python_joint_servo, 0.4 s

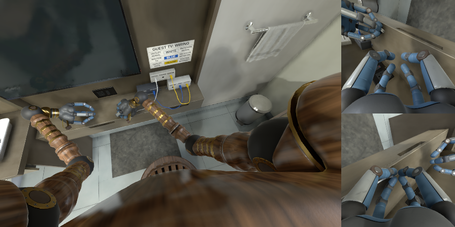R joints -21 13 -12 88 34 -69 -3, 602 235 25, 15 68 -72, 80 35 50, 12, tips 0 -18 178, 14 0 177, 0 14 177, -18 2 178. L joints 42 23 -8 79 49 -112 -51, 633 421 67, 18 -69 -70, -81 31 -50, 31, tips 0 26 179, 25 0 179, 0 -25 179, -26 0 179. Torso joints 376. Base. Camera 97 -13 870, 44 -12 -89, -26 -97 0
right.servo_j([-0.366, 0.229, -0.211, 1.527, 0.592, -1.197, -0.050])
right.gripper.move(0.012)
right.move_thumb(0.000, -0.018, 0.178)
right.move_index(0.014, 0.000, 0.177)
right.move_middle(0.000, 0.014, 0.177)
right.move_ring(-0.018, 0.002, 0.178)
left.servo_j([0.734, 0.398, -0.133, 1.378, 0.856, -1.958, -0.889])
left.gripper.move(0.031)
left.move_thumb(0.000, 0.026, 0.179)
left.move_index(0.025, 0.000, 0.179)
left.move_middle(0.000, -0.025, 0.179)
left.move_ring(-0.026, 0.000, 0.179)
torso.move(0.376)
base.move(0.000, 0.000, 0.000)

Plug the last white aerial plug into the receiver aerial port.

right.servo_j([-0.357, 0.205, -0.220, 1.562, 0.620, -1.237, -0.124])
right.gripper.move(0.011)
right.move_thumb(0.000, -0.017, 0.177)
right.move_index(0.015, 0.000, 0.177)
right.move_middle(0.000, 0.015, 0.177)
right.move_ring(-0.016, 0.000, 0.177)
left.servo_j([0.733, 0.399, -0.133, 1.377, 0.856, -1.957, -0.889])
left.gripper.move(0.032)
left.move_index(0.026, 0.000, 0.179)
left.move_middle(0.000, -0.026, 0.179)
